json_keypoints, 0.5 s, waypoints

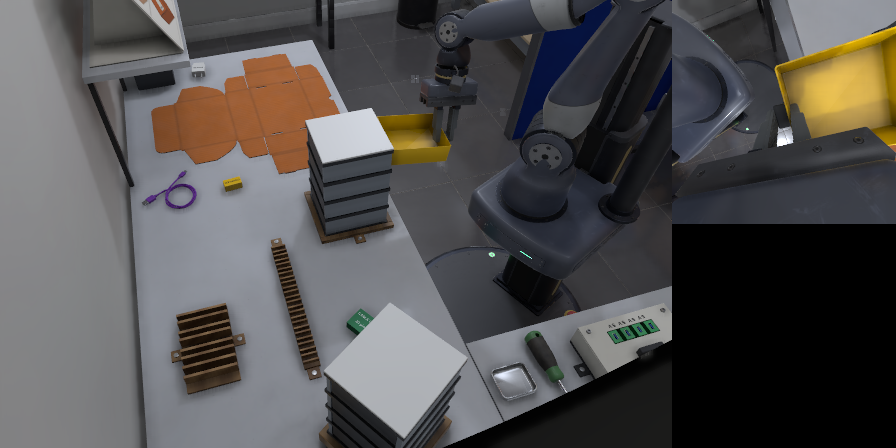R 198 -178 187, 23 23 -95, 89 -45 10, 20. Base. Camera 975 393 969, -42 -51 -76, -77 64 -1
{"arm": {"points": [170.8, -206.4, 300.8, 180.5, -169.3, 185.3, 216.0, -187.5, 189.5]}, "base": [0.0, 0.0, 0.000]}

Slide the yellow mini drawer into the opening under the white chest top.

{"arm": {"points": [184.9, -221.5, 314.5, 192.7, -183.9, 200.3, 211.2, -192.1, 200.7]}, "base": [-0.1, 0.0, 0.001]}
